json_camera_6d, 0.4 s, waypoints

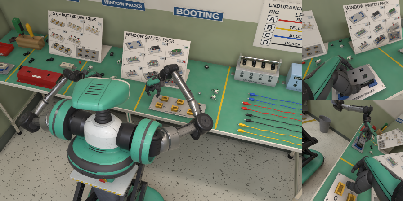R 12 -32 1679, 5 73 68, -94 -20 29, 17, tips 15 24 125, 15 69 126, 7 44 74, -10 40 66, -21 39 60. L -311 -92 1798, 51 68 53, -34 72 -60, 32, tips 16 -13 124, 14 -76 125, 6 -45 63, -10 -43 56, -22 -42 51. Base. Camera 1338, -6 -66 -75
{"right": {"position": [0.012, -0.032, 1.679], "rotation": [-0.347, 0.649, -0.677, -0.936, -0.197, 0.290], "gripper": 0.017, "thumb": [0.015, 0.024, 0.125], "index": [0.015, 0.069, 0.126], "middle": [0.007, 0.044, 0.074], "ring": [-0.010, 0.040, 0.066], "little": [-0.021, 0.039, 0.060]}, "left": {"position": [-0.311, -0.092, 1.798], "rotation": [0.789, -0.132, -0.600, -0.336, 0.725, -0.601], "gripper": 0.032, "thumb": [0.016, -0.013, 0.124], "index": [0.014, -0.076, 0.125], "middle": [0.006, -0.045, 0.063], "ring": [-0.010, -0.043, 0.056], "little": [-0.022, -0.042, 0.051]}, "base": [0.000, 0.000, 0.000]}

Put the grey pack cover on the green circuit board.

{"right": {"position": [0.012, -0.032, 1.679], "rotation": [-0.347, 0.649, -0.677, -0.936, -0.197, 0.290], "gripper": 0.017, "thumb": [0.015, 0.024, 0.125], "index": [0.015, 0.070, 0.126], "middle": [0.007, 0.044, 0.074], "ring": [-0.010, 0.040, 0.066], "little": [-0.021, 0.039, 0.060]}, "left": {"position": [-0.310, -0.081, 1.811], "rotation": [0.795, -0.125, -0.593, -0.336, 0.725, -0.602], "gripper": 0.017, "thumb": [0.017, -0.033, 0.121], "index": [0.017, -0.057, 0.121], "middle": [0.006, -0.045, 0.063], "ring": [-0.010, -0.043, 0.056], "little": [-0.021, -0.041, 0.052]}, "base": [0.000, 0.000, 0.000]}
